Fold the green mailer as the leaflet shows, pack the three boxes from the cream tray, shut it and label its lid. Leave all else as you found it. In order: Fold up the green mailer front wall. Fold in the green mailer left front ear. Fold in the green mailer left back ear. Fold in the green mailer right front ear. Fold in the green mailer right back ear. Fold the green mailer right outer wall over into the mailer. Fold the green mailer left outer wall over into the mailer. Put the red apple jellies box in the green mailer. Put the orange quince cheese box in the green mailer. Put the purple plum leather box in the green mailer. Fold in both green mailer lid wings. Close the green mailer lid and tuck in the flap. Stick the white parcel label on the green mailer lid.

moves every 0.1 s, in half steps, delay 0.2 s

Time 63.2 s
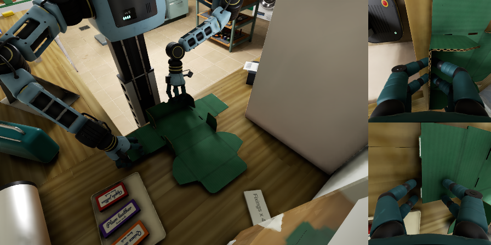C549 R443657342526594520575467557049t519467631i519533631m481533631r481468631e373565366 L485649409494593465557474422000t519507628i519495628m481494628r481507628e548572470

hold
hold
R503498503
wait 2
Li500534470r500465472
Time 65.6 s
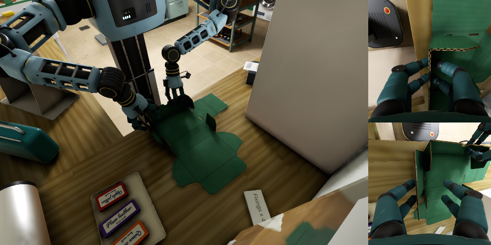C549 R463630366526595519575468557049t519467631i519533631m481533631r481466632e374557364 L484652409500595469556474421000t519508628i519495628m481495628r481507628e545574465

R563504553
R560514548r500503499
R547518538r500503500
R531516525
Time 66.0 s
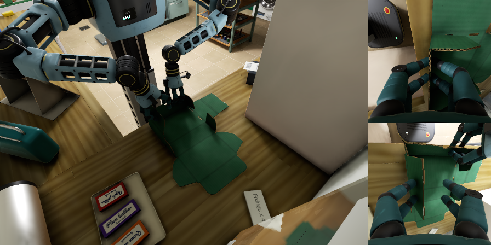C549 R473629376525595520575468557049t519467631i519533631m481533631r481466631e384557362 L484652409500595469556474421000t519508628i519495628m481495628r481507628e545574465

R511508511
R493498497
R467484476r500503500
R444472458r500503500
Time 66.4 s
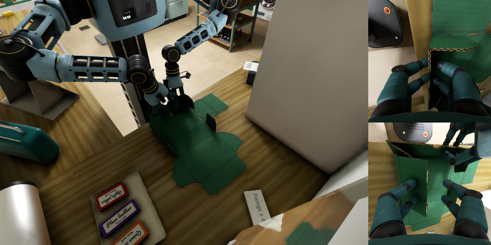C549 R478631379525595520575468557049t519467631i519533631m481533631r481466631e390559361 L484652409500595469556474421000t519508628i519495628m481495628r481507628e545574465

R427470445
R421474440
R419482439
R419486439
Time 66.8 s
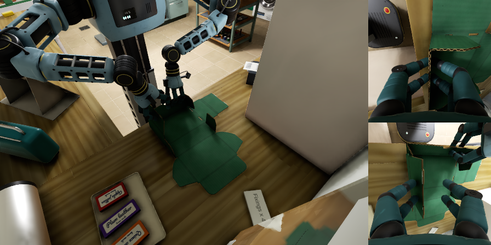C549 R469627373526594520575467557049t519467631i519533631m481533631r481468631e382558362 L484652409500595469556474421000t519508628i519495628m481495628r481507628e545574465

R417486438r500499500
R423486441
R444488458r500498500
hold
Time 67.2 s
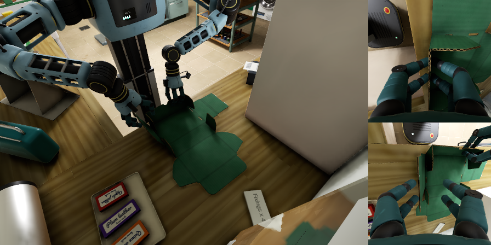C549 R456624363526594520575467557049t519467631i519533631m481533631r481468631e370556366 L484652409500595469556474421000t519508628i519495628m481495628r481507628e545574465

R490498494
hold
hold
hold
